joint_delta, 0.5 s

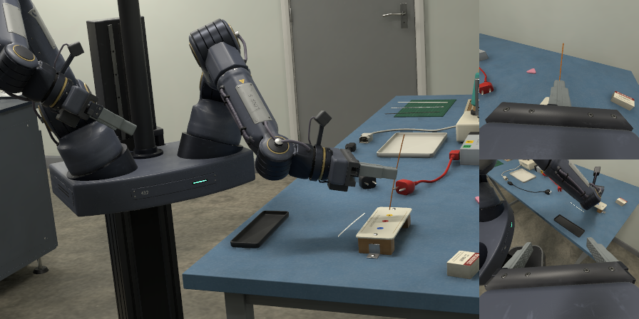R joints 14 15 -4 101 35 74 58, 429 -189 1099, 6 80 -59, 100 -3 6, 110. L joints -32 78 -40 66 -68 64 128, 671 257 968, 39 89 -23, 91 -41 0, 0. Torso joints 542. Camera 1897 -607 1373, -89 40 -23, 43 90 -9

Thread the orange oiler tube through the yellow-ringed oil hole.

L499499499504499498502500
